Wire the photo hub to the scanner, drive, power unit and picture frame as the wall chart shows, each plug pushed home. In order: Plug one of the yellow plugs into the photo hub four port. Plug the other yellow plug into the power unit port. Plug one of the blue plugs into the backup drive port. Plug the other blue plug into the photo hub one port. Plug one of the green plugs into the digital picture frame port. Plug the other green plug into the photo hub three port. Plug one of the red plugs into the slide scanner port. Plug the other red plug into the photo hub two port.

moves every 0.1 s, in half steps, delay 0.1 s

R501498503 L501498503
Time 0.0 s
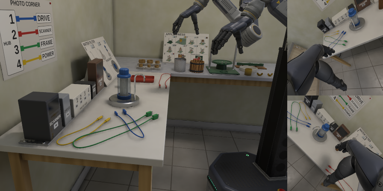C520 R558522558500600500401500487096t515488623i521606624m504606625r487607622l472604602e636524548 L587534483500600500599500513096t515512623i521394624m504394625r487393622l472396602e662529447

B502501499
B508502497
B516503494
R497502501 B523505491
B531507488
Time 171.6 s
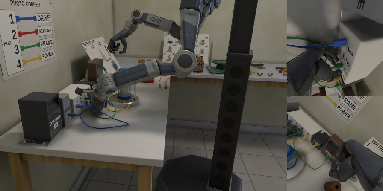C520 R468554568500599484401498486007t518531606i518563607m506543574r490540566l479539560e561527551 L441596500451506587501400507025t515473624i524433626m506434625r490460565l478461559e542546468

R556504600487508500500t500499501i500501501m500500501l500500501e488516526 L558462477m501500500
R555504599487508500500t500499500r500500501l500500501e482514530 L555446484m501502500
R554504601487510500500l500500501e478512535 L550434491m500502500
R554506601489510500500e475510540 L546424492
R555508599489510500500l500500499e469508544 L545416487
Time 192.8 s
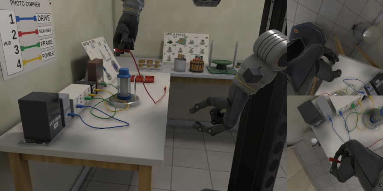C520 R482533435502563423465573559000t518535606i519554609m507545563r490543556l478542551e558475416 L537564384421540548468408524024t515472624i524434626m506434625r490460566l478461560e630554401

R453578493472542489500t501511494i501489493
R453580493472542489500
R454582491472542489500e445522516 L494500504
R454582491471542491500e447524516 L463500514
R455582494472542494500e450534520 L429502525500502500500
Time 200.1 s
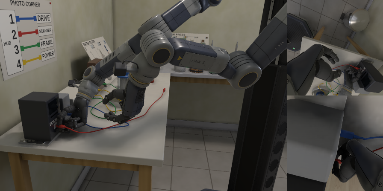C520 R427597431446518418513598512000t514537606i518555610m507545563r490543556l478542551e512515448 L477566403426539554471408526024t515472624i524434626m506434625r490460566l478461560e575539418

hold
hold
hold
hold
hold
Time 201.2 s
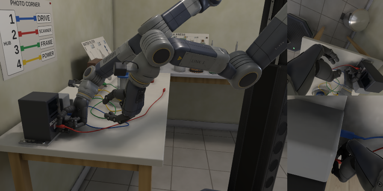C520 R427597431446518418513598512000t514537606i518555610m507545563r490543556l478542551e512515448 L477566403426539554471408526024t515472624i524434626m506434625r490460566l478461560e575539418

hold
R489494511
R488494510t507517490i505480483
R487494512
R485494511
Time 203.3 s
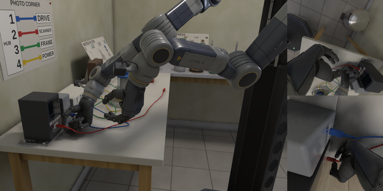C520 R432597431445517418510599513004t517533606i518562608m507543572r490540562l479538557e516514443 L477566404426539554471408527024t515472624i524434626m506434625r490460566l478461560e575539418

R506498500r500500502l500500501
Rr500500502l500500502
Rr500500502
hold
hold
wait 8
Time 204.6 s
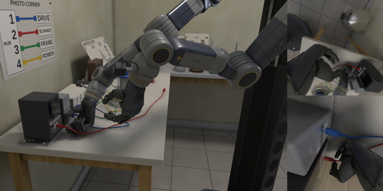C520 R434597432445516418510599513004t517533606i518561608m507543574r490540566l478539560e517514442 L477566404426539554471408527024t515472624i524434626m506434625r490460566l478461560e575539418

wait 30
R501500496
R501500492
hold
hold
hold
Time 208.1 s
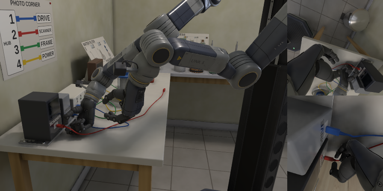C520 R434597431445516418510599513004t517533606i518561608m507543574r490540566l478539560e517514442 L477566404426539554471408527024t515472624i524434626m506434625r490460566l478461560e575539418

Ri500501499
Rt500505500i501495500
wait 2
Ri500495500
Rt500501500i500495499
Rt500497500i500499499
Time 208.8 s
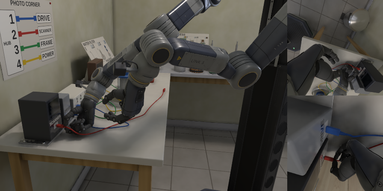C520 R434597431445516418510599513000t517538606i519555609m507543574r490540566l478539560e517514442 L477566404426539554471408527024t515472624i524434626m506434625r490460566l478461560e575539418

Rt501507496i502492495m500500499r500500499l500501498
Rt502511493i503489493m500500497r500500497l501500497
Rt501510495i502490495l501500497
Ri502490494m500500497r500500497l501500497
Rt501511494i502489494m500500497r500500497
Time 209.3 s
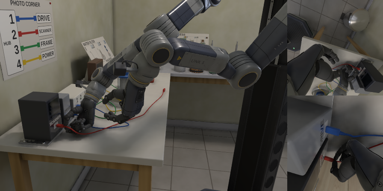C520 R434597431445516418510599513000t517537607i519553608m507544572r490540563l479539557e517514442 L477566404426539554471408527024t515472624i524434626m506434625r490460566l478461560e575539418

Rt502512493i503488493m500500497l500501498
Rt502513493i502487492m500500497r499501498
R500496500t502514492i502487491m500500497l500501499
R499494502
R497494503t502515492i503486491m500501498r500501498l500501498
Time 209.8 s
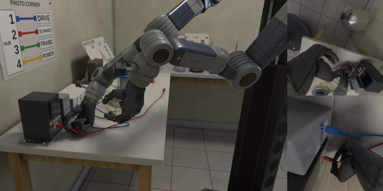C520 R434597431445516418510599513000t517537607i519553609m507544567r490541560l479540554e517514442 L477566404426539554471408527024t515472624i524434626m506434625r490460566l478461560e575539418

R492494504t502516491i503485490m500501498
R489494507t502516490i503484489r500501498l500501498
R487494506t503517489i504483488r500501498
R485494507i504483487
Rt504518489i504482487
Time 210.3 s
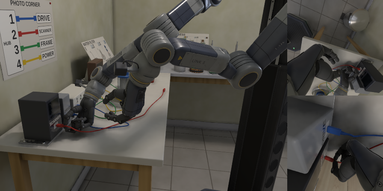C520 R433596431445516418510599513000t516537607i519554609m507545564r490542557l478542552e516514443 L478566403426539554471408526024t515472624i524434626m506434625r490460566l478461560e575539418

R486496508t504518488i504482486m500500499
hold
Rt505519487i505481485l500500499
hold
hold
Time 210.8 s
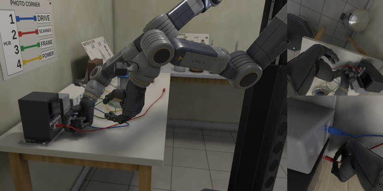C520 R433596431445516418510599513000t515538607i519554609m507545563r490542557l478542552e516514443 L477566403426539554471408526024t515472624i524434626m506434625r490460566l478461560e575539418

hold
R490498505
R489498507
R490498509
R490498509
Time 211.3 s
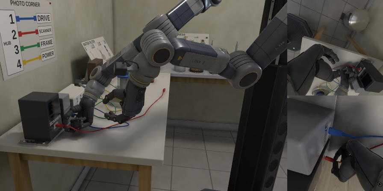C520 R433596432445516418510599513000t515538607i519554609m507545563r490542557l478542551e516514444 L477566403426539554471408526024t515472624i524434626m506434625r490460566l478461560e575539418

hold
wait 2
R489496507
R487496506
R485496507
R483494506
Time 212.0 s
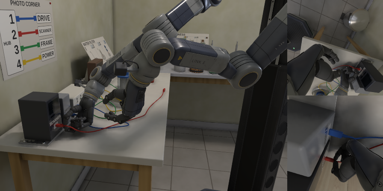C520 R433597432445516418510599513000t515538606i519554610m507545563r490542557l478542551e515514444 L478566403426539554471408526024t515472624i524434626m506434625r490460566l478461560e575539418

hold
hold
R487496506t505517490i504482487m500501499r500501499
R492496504t505516491i504483488
R497498501t505515491i504484489
R502498501t504514492i503485490
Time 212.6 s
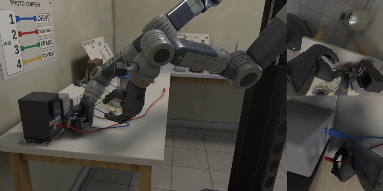C520 R433597432445516418510599513000t515538607i519554610m507545563r490543556l478542551e516514444 L477566403426539554471408526024t515472624i524434626m506434625r490460566l478461560e575539418

R502498501
R504498500t504513492i503486490
hold
R504498500t503511494i502488492
Rt503508496i502491494
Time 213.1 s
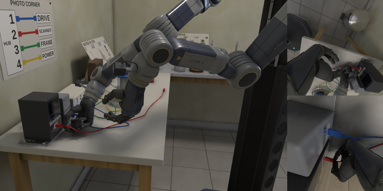C520 R433597432444516418510599513000t515537607i519554610m507546562r490543556l478542551e517514443 L477566404426539554471408527024t515472624i524434626m506434625r490460566l478461560e575539418

Rt502506497i501492495
Rt502507496
Rt501508496i499491494
Rt502507496i502493495
hold
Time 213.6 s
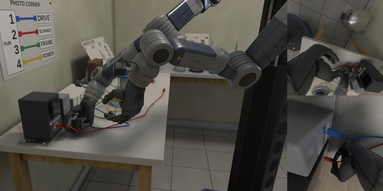C520 R433597432445516418510599513000t516537607i519553609m507546562r490543556l478542551e517514443 L477566404426539554471408527024t515472624i524434626m506434625r490460566l478461560e575539418

hold
Rt501508496i500491495
Rt501510495i500490494
R504498500i501489493
R506498500
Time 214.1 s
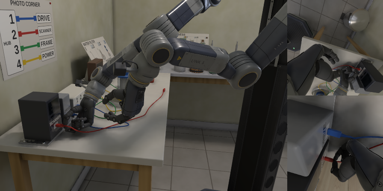C520 R433597432445516418510599513000t517537607i519553609m507546562r490543556l478542551e517514443 L477566403426539554471408527024t515472624i524434626m506434625r490460566l478461560e575539418

R508498501
R509498499t501510494
Rt501511494
Rt501512493i501488491
Rt501513493i501487491
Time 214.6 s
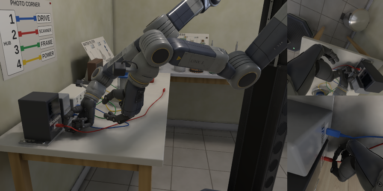C520 R433597432444516418510599513000t517537607i520553610m507546562r490543556l478542551e517514442 L477566404426539554471408527024t515472624i524434626m506434625r490460566l478461560e575539418

hold
hold
hold
R504498500t502511493i502489492m500499501r500500501l500500501
R502498501t501504497i501497496m499499505r500499502l500500503
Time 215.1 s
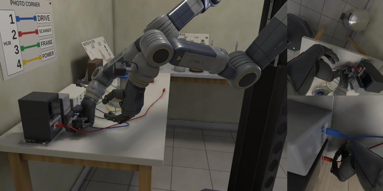C520 R434597432444516418510599513000t517538607i519553609m507546562r490543556l478542551e517514442 L477566404426539554471408527024t515472624i524434626m506434625r490460566l478461560e575539418

Rt500497499i499506498m499500507r500499505l501498506
Rt500494501i499509499m500499510r500498505l501498507
R504498501t500493501i498509500m500499507
R507496505t500496500i499505500r500500502l501499503
R518492515r500500502l500500501
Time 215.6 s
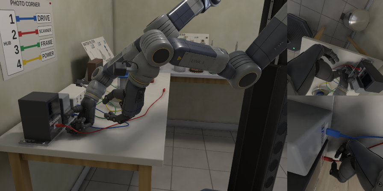C520 R434597432445516418510599513005t517532607i518562608m506544574r490541562l478540558e517514443 L477566404426539554471408527024t515472624i524434626m506434625r490460566l478461560e575539418

R531486525r500500502l500500501e507492488 L510496497498502499500
R545474521r500500502e516484474 L541488481486516497500
R553464511i500499500r500500502 L578478463472530494500
R554454503 L594474454467534492500
R551446502r500499501 L595474457467536492500
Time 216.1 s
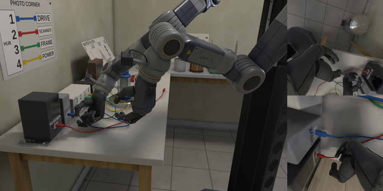C520 R444591437444516419510599513006t517531607i518562607m506544574r490541565l478539560e522511437 L488563399436550558473414543024t515472624i524434626m506434625r490460566l478461560e578542416

R539436510500498500500r500499501 L593476458465538491500
R527428525500496500500 L588476465464538493500
R527426542500494500500 L570478490465536502500
R531428554500492500500e485474499 L551482517467536509500
R535428560497492501500 L540486536468538516500
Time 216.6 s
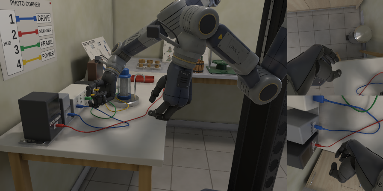C520 R454573443447517417510599514006t517531607i518562607m506544574r490540566l478539560e527503429 L511558391457570556491434575024t515472624i524434626m506434625r490460566l478461560e588548411

R536428563497490501500 L533488542470536519500
R536430563499490502500 L530488545470536519500
R536430563500490500500 L528488545469536520500
R537430561500490500500e462492526 L528488545471536521500
R537430561499490502500e448464532 L530488545471534519500
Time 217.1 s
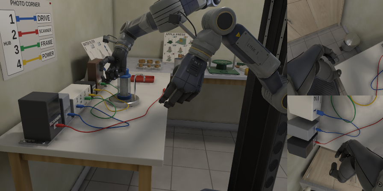C520 R464553460454517413509599514006t517531607i518562607m506544574r490540566l478539560e521500432 L519555403462579547529461588024t515472624i524434626m506434625r490460566l478461560e606554408

R536430563499490502500e436440540 L530488545471534521500
R533434559498490499500e438436545 L530488545471536521500
R520460537e460456532 L530488545471536519500
R508486514 L529488543472532517500
L518494526482520513500
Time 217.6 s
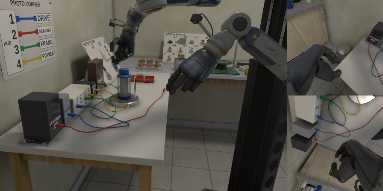C520 R471539473459516410508599514006t517531607i518562607m506544574r490540566l478539560e507488441 L527552415461584537561494579024t515472624i524434626m506434625r490460566l478461560e623555400

hold
L502500501
R502500501
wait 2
L504498500
R504498501 L505500498
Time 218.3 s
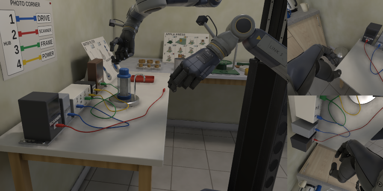C520 R471539473460516410508599514006t517531607i518562607m506544574r490540566l478539560e507487442 L528551417460585535566500575024t515472624i524434626m506434625r490460566l478461560e627555397

hold
hold
hold
B500500498
B500498492
B501494484
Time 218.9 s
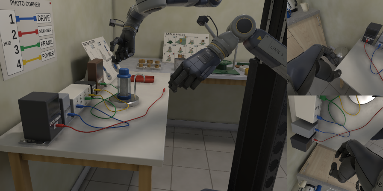C520 R471539473460516410508599514006t517531607i518562607m506544574r490540566l478539560e507487442 L529552417460585535566500575024t515472624i524434626m506434625r490460566l478461560e627555397

B501491475
B501489466
B501486458
B502483452
B502482445
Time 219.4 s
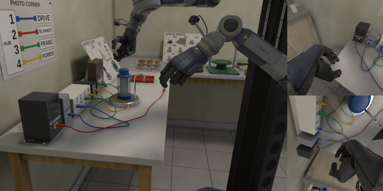C520 R471539492450516415509599513006t517531607i518562607m506544574r490540566l478539560e503487457 L522552429464585539573500568024t515472624i524434626m506434625r490460566l478461560e618555399

B502480438
R502500501 B502478433
B502476429
L503498503 B501475425
B501474421
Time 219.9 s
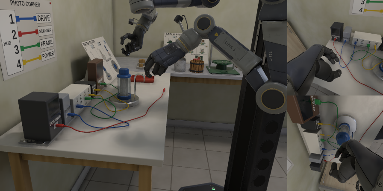C520 R477539533431516429512599511006t517531607i518562607m506544574r490540566l478539560e499487492 L511552460474585547588500548024t515472624i524434626m506434625r490460566l478461560e597555408

B502473419
B502473419
B502473419
B502473420
B502474422
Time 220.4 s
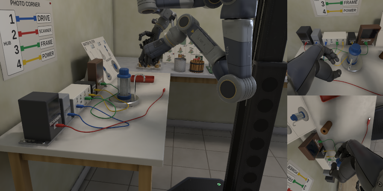C520 R499539582413516453515599506006t517531607i518562607m506544574r490540566l478539560e508487535 L510552502490585552598500519024t515472624i524434626m506434625r490460566l478461560e576555426

B502475425
B502476428
B501478433
B501480439
B502482445
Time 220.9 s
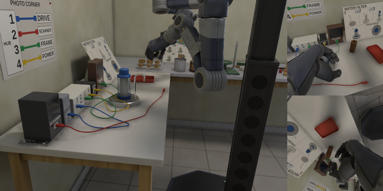C520 R531539619403516479516599502006t517531607i518562607m506544574r490540566l478539560e527487572 L519552540505585553600500491024t515472624i524434626m506434625r490460566l478461560e561555448

B502484451
B501486458
B501489467
B501492475
B501494483
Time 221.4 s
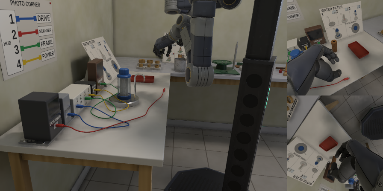C520 R556539637401516497516599499006t517531607i518562607m506544574r490540566l478539560e543487591 L531552561514585551597500474024t515472624i524434626m506434625r490460566l478461560e556555463

B501497492
hold
hold
hold
hold
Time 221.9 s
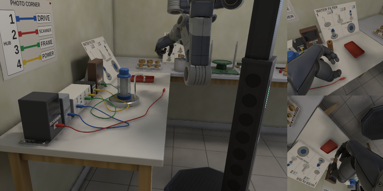C520 R561539639401516500516599499006t517531607i518562607m506544574r490540566l478539560e547487594 L533552564515585551596500471024t515472624i524434626m506434625r490460566l478461560e555555466

hold
L500538496
L497578490500498500500
L496594488
L498596489502498501500
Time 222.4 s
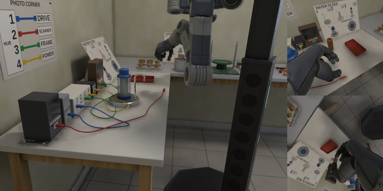C520 R561539639401516500516599499006t517531607i518562607m506544574r490540566l478539560e546487594 L532560563515585551596500472024t515472624i524434626m506434625r490460566l478461560e554554459

L499598491
L498596495500498500500
L498596495
L500590494e493496489
L501554496
